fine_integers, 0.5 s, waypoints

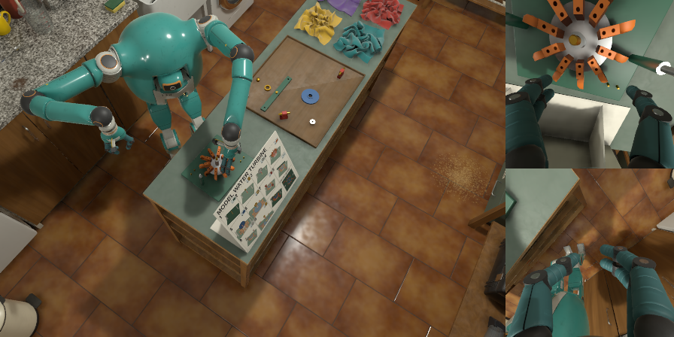R 387 -312 175, 1 0 -100, -18 -98 -1, 30, tips 0 -24 146, 12 23 147, -12 23 147. L 595 88 95, 0 -2 -100, -65 76 -1, 110, tips 0 64 146, 12 -62 147, -12 -62 147. Base. Camera 1248 -170 1520, -37 20 -91, 44 90 2
38719,-31241,17515,-31231,2902,-148,2978,0,-2380,14569,1151,2305,14715,-1152,2310,14691,59487,8773,9463,10840,-29420,268,10951,0,6432,14617,1152,-6225,14706,-1152,-6232,14711,0,0,0

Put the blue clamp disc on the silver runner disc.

38716,-31317,17574,-31313,2915,-183,2992,0,-2391,14566,1151,2315,14710,-1152,2286,14686,54935,17677,9463,5976,-30713,218,7577,0,5080,14563,1152,-3954,14135,-1152,-3969,14139,-34,54,-5
